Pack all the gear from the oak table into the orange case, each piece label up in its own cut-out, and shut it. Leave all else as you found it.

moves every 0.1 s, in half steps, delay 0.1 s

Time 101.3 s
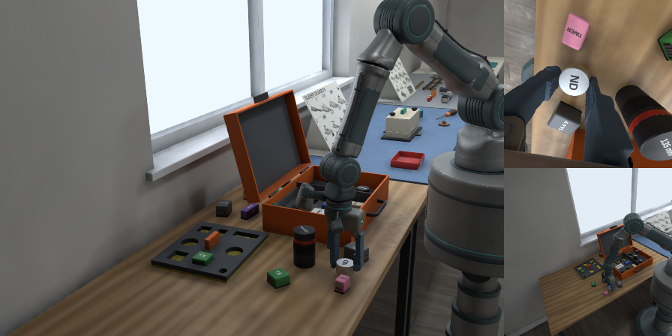C519 R546660536500600499412500548045e589512558

R458416485
R431446479
R413474479
R406490495
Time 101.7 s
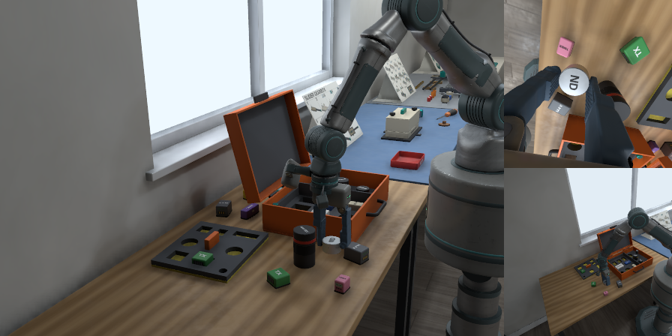C519 R532648532501600500412501548045e589511559

R407494514
R411496531
R413498543
R415496551
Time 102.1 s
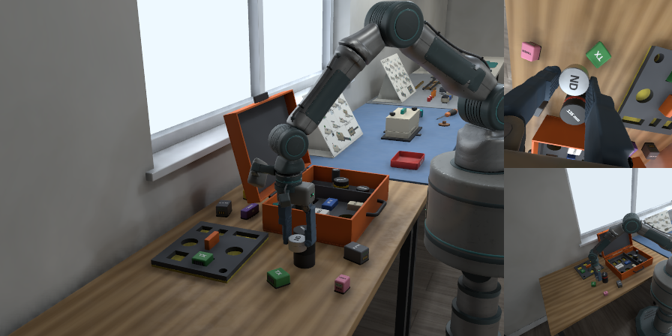C519 R512647538501600499412501548045e580521563

R419496556
R423496559
R424498561
R424500561
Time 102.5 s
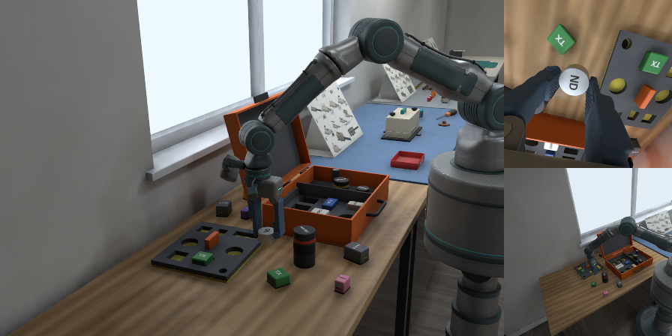C519 R494647550501600499412501548045e572531571

R424502561
R426508561
R435514556
R463510533
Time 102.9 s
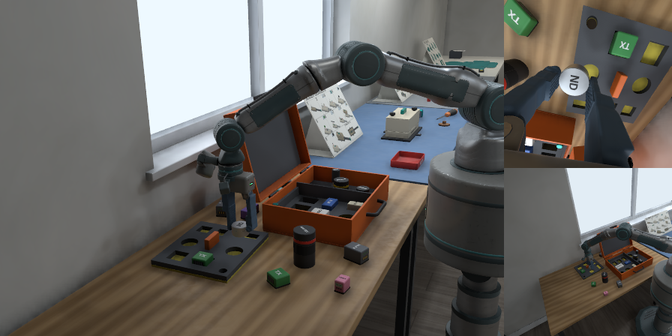C519 R477650563501600499412501548045e564546578

R490500511
R502494500
hold
R502502501
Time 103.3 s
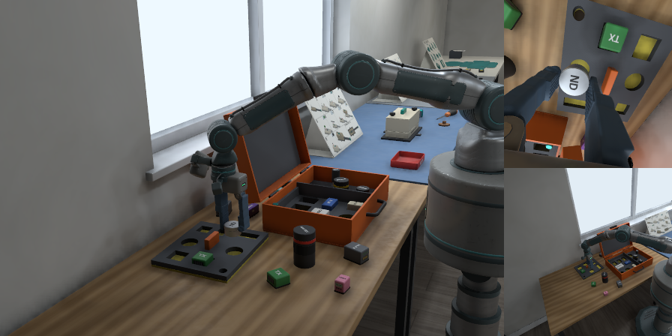C519 R476650565500600499412500548045e563548578

R503530503502500501500
R505558505
R505556503
R502534501
